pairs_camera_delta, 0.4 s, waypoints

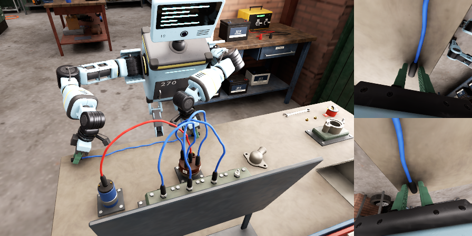R -425 169 931, -49 77 41, 29 58 -76, 26. L 88 75 1059, 29 71 65, -29 -58 76, 26. Camera 717, 0 -79 -61

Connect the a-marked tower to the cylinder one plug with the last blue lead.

R: position x=+0 y=+1 z=+1 rotation rx=-0.1 ry=+0.0 rz=+0.0 grip=-26 | L: position x=+0 y=+1 z=+1 rotation rx=+0.0 ry=+0.0 rz=+0.1 grip=-26
